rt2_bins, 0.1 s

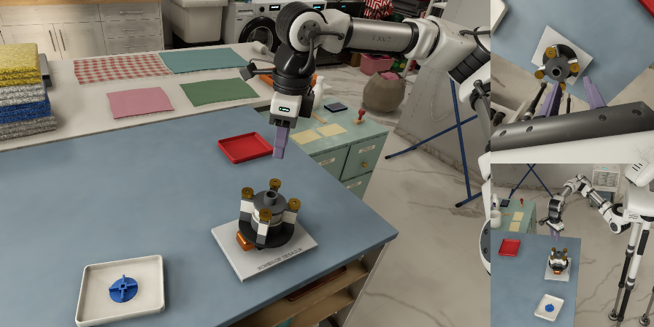R 618 153 238, -1 0 -100, 75 -66 -1, 40. Base. Camera 189 476 582, 70 -40 -60, -45 -89 7

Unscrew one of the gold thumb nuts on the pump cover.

0 128 127 121 128 128 88 162 128 128 128
